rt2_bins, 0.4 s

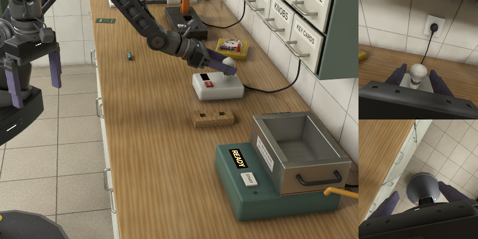R 392 2 216, 0 0 -100, 0 -100 0, 110. L 581 636 95, 70 59 -39, 64 -76 0, 65. Camera 1221 -664 794, -45 71 -54, 83 56 3

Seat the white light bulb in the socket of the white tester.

0 128 128 128 128 128 128 0 124 125 130 128 128 128 101
